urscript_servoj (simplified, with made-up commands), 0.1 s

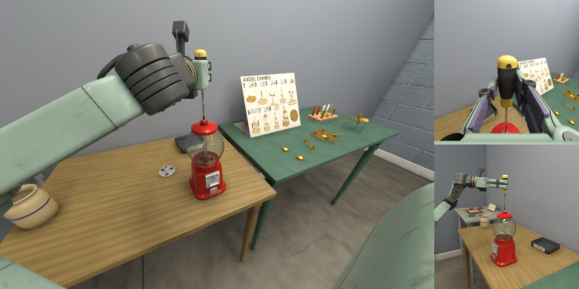R joints -46 107 42 127 116 60 -62, 632 -261 471, 74 -67 -5, -67 -74 1, 31. Torso joints 618. Base. Camera 230 -50 522, 70 -46 -55, -55 -83 0
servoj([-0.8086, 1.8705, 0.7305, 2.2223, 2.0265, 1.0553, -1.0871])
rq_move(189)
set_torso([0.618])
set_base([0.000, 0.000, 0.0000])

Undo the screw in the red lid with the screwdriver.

servoj([-0.8096, 1.7949, 0.7104, 2.1677, 1.8694, 0.9468, -0.8800])
rq_move(216)
